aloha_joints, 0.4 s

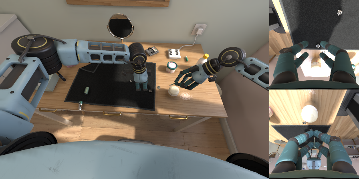R joints 61 67 -71 109 -78 67 34, 442 -193 151, 0 51 -86, -100 0 0, 0, tips 19 -7 131, 19 6 130, -19 8 131, -19 -8 131. L joints 84 21 -101 93 -93 68 73, 445 -9 100, -1 -17 -98, 100 0 -1, 30, tips 19 24 131, 19 -23 131, -19 -24 131, -19 24 131. Torso joints 685. Base. Head 6 60. Camera 120 5 618, 49 5 -87, 10 -100 0
[1.465, 0.358, -1.767, 1.625, -1.628, 1.178, 1.268, 0.27, 0.019, 0.024, 0.131, 0.019, -0.023, 0.131, -0.019, -0.024, 0.131, -0.019, 0.024, 0.131, 1.063, 1.174, -1.232, 1.896, -1.353, 1.174, 0.595, 0.00, 0.019, -0.007, 0.131, 0.019, 0.006, 0.130, -0.019, 0.008, 0.131, -0.019, -0.008, 0.131, 0.685, 0.000, 0.000, 0.000, 0.098, 1.050]

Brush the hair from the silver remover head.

[1.470, 0.086, -1.812, 1.346, -1.621, 1.318, 1.273, 0.30, 0.019, 0.024, 0.131, 0.019, -0.025, 0.131, -0.019, -0.025, 0.131, -0.019, 0.025, 0.131, 1.063, 1.174, -1.232, 1.897, -1.353, 1.174, 0.596, 0.00, 0.019, -0.005, 0.130, 0.019, 0.003, 0.129, -0.019, 0.003, 0.129, -0.019, -0.003, 0.129, 0.685, 0.000, 0.000, 0.000, 0.099, 1.050]
